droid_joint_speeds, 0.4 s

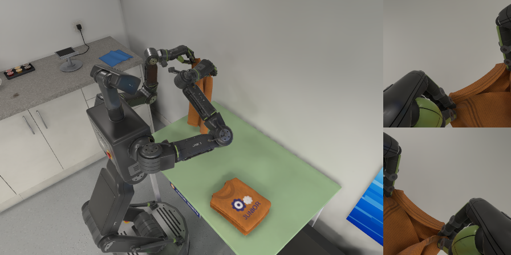R joints 81 12 -47 114 19 -96 53, 527 13 1281, 64 19 -75, 74 13 66, 0, tips 15 37 124, 21 49 125, 4 48 124, -13 47 122, -27 49 109. L joints 62 19 -11 123 28 -96 22, 532 157 1281, 64 -20 -74, -73 13 -67, 0, tips 15 -39 124, 21 -52 126, 3 -51 124, -13 -47 122, -28 -49 109. Torso joints 444. Base. Camera -209 -875 1986, 42 60 -68, 80 -60 -4

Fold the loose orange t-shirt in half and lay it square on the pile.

[0.27, 0.04, -0.05, -0.12, 0.17, 0.03, 0.06, 1.00, 0.000, 0.000, 0.000, 0.000, 0.000, 0.000, 0.000, 0.000, 0.000, 0.000, 0.000, 0.000, 0.000, 0.000, 0.000, 0.26, -0.03, -0.01, -0.14, 0.04, -0.09, -0.01, 1.00, 0.000, 0.000, 0.000, 0.000, 0.000, 0.000, 0.000, 0.000, 0.000, 0.000, 0.000, 0.000, 0.000, 0.000, 0.000, 0.001, 0.000, 0.000, 0.000]
